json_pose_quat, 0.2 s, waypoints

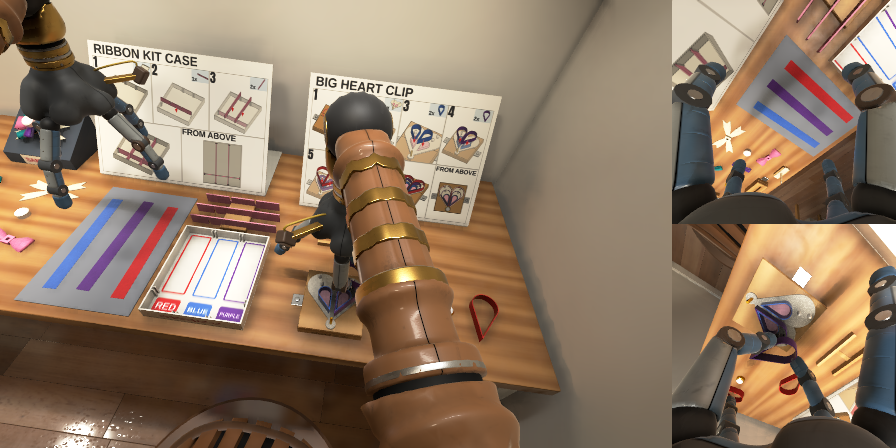R 404 -152 84, -1 -9 -100, 100 -10 0, 36, tips 0 -28 179, 135 0 166, 0 27 179, -135 0 167. L 479 341 159, 0 0 -100, 0 -100 0, 195, tips 0 110 179, 110 0 179, 0 -110 179, -110 0 179. Camera 67 -150 569, 67 7 -74, 19 -98 8
{"right": {"position": [0.404, -0.152, 0.084], "rotation": [0.030, 0.741, 0.671, -0.031], "gripper": 0.036, "thumb": [0.000, -0.028, 0.179], "index": [0.135, 0.000, 0.166], "middle": [0.000, 0.027, 0.179], "ring": [-0.135, 0.000, 0.167]}, "left": {"position": [0.479, 0.341, 0.159], "rotation": [0.000, -1.000, 0.000, 0.001], "gripper": 0.195, "thumb": [0.000, 0.110, 0.179], "index": [0.110, 0.000, 0.179], "middle": [0.000, -0.110, 0.179], "ring": [-0.110, 0.000, 0.179]}}

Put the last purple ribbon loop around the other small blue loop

{"right": {"position": [0.386, -0.125, 0.082], "rotation": [0.025, 0.836, 0.546, -0.036], "gripper": 0.021, "thumb": [0.000, -0.025, 0.177], "middle": [0.000, 0.022, 0.177]}, "left": {"rotation": [0.000, -1.000, 0.000, 0.000]}}
